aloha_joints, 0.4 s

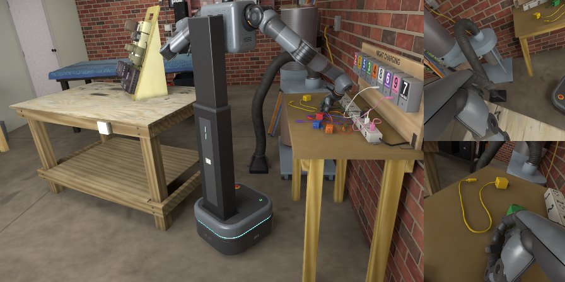R joints -3 58 -21 84 100 -55 -51, 392 -383 860, -28 21 -94, 74 67 -7, 12, tips 17 26 108, 26 66 109, 6 44 74, -13 40 66. L joints -44 31 64 132 87 -101 -34, 181 521 1162, -21 -4 -98, -92 34 18, 71, tips 17 13 122, 29 -104 124, 6 -44 75, -13 -40 67. Torso joints 856. Base. Camera -1113 -1315 1438, 55 74 -39, 78 -62 -8
[-0.764, 0.545, 1.109, 2.304, 1.525, -1.771, -0.586, 0.73, 0.017, 0.013, 0.122, 0.029, -0.104, 0.124, 0.006, -0.044, 0.075, -0.013, -0.040, 0.067, -0.051, 1.008, -0.371, 1.459, 1.739, -0.959, -0.891, 0.12, 0.017, 0.026, 0.108, 0.026, 0.066, 0.109, 0.006, 0.044, 0.074, -0.013, 0.040, 0.066, 0.856, 0.000, 0.000, 0.000]

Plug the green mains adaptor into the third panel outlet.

[-0.765, 0.545, 1.110, 2.304, 1.525, -1.771, -0.587, 0.73, 0.017, 0.013, 0.122, 0.029, -0.106, 0.124, 0.006, -0.043, 0.075, -0.013, -0.040, 0.067, -0.073, 1.028, -0.360, 1.501, 1.739, -0.953, -0.868, 0.12, 0.017, 0.026, 0.108, 0.026, 0.066, 0.109, 0.006, 0.044, 0.074, -0.013, 0.041, 0.066, 0.856, 0.000, 0.000, 0.000]
